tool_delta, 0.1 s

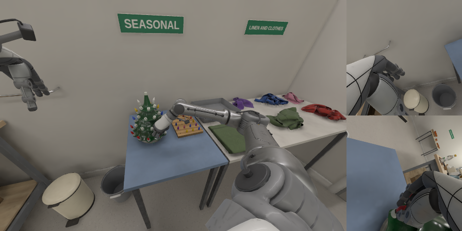R -86 492 533, -28 91 31, -73 1 -68, 4, tips 17 40 134, 26 63 135, 7 59 135, -11 45 63. L -406 148 322, 0 100 0, 61 0 -80, 104, tips 9 10 133, 25 -112 135, 6 -113 135, -11 -113 131. Base. Head -37 33. Camera 591, 0 55 84, 100 0 0

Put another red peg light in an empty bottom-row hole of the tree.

R500500504500500500496t499505499i499495499m500499499r500501498 L500500500500500500500 B500500500
